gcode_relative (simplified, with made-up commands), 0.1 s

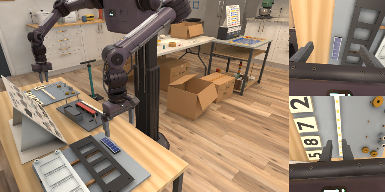R 435 -440 117, 8 -1 -100, -99 7 -8, 22. L 499 378 157, 0 0 -100, 100 -7 0, 110. Base. Camera 913 873 618, -67 -59 -46, -66 76 -1

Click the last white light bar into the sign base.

T1 G91 G1 X-0.7 Y0.3 Z-13.8
